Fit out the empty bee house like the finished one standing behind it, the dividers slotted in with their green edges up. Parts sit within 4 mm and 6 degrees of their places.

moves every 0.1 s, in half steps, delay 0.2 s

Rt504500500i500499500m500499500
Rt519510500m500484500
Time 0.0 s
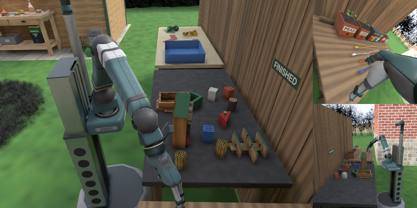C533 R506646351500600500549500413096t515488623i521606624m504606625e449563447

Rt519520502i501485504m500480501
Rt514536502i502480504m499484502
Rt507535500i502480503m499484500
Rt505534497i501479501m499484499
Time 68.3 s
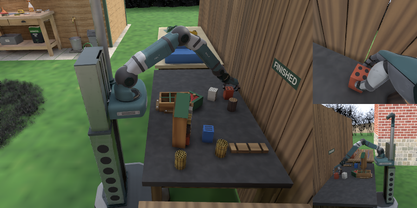C533 R621678563506590543599499487048t515515624i521578625m504578625e528573517

R497474496
R490442492
R478410480498500500500
R458398464
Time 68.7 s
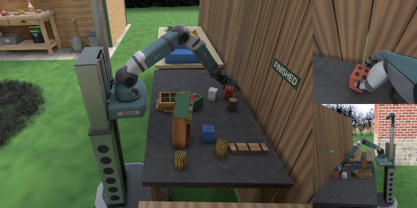C533 R620675563513584553597500476049t515514624i521578625m504578626e528571516

R441406451498502500500
R421428453496500501500
R401448465496496503500
R388468480496492503500
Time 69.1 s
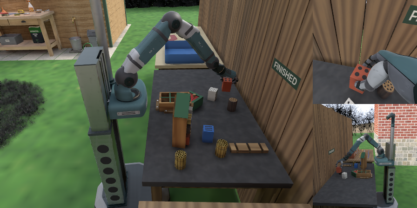C533 R611656555514585551597499475048t515514624i521578625m504578626e517555510

R381484496494488501500
R379498508495486503500
R379506516495484503500
R384510520496482501500
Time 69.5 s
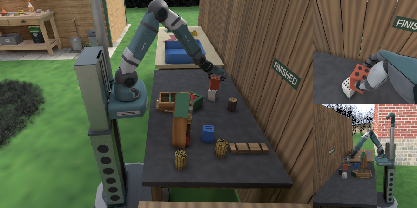C533 R587650551510586549598499481048t515514624i521578625m504578626e501542505

R392514520496482501500
R416514517496484503500
R444514514496490503500
R469510510498494500500
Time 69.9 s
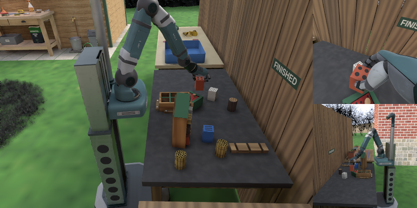C533 R564653554504588548600499492048t515514624i521578625m504578626e490536505

hold
R496500503
R498498500500500502500
hold
